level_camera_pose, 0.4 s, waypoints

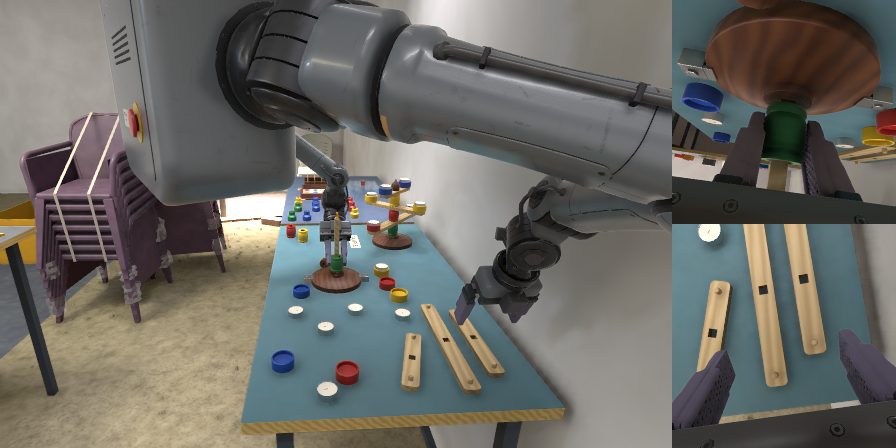R 288 394 631, -4 89 45, 100 0 8, 94. L 7 473 1039, 5 70 -71, 100 0 7, 35. Base. Camera 1336, 0 33 95, 100 -1 0
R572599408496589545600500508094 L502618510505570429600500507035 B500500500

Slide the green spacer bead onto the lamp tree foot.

L502620510505570429600500507020
